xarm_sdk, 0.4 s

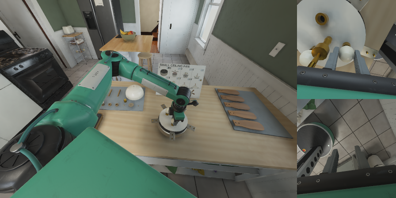R 241 -564 301, 1 0 -100, -2 -100 0, 38. L 494 69 151, 0 0 -100, -87 -50 0, 35. Base. Head 30 45. Camera 124 38 679, 61 35 -71, 50 -87 0
right.set_servo_cartesian([240.8, -563.9, 300.9, 180.0, -0.3, -1.1])
right.set_gripper_position(293)
left.set_servo_cartesian([493.7, 69.5, 151.5, 179.9, 0.0, -59.9])
left.set_gripper_position(268)
base.move(0.0, 0.0, 0.0)
head.move(29.9, 45.0)

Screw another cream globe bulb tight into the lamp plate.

right.set_servo_cartesian([241.1, -563.6, 300.7, 179.9, -0.3, -1.1])
left.set_servo_cartesian([493.7, 70.3, 150.7, 179.9, 0.1, -65.9])
left.set_gripper_position(229)
base.move(0.0, 0.1, 0.0)
